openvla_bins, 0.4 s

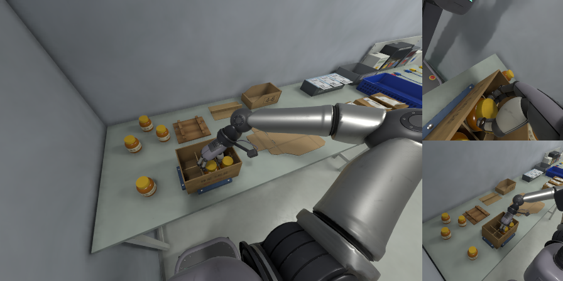R 1 91 506, -2 65 76, -93 26 -25, 33, tips 13 16 104, 19 62 105, 4 63 105, -8 36 47. Base. Camera 1354, 0 -65 -76

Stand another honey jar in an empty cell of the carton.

128 131 131 128 128 128 59 128 128 128 128 128 128 128 128 128 128 128 128 128 128 128
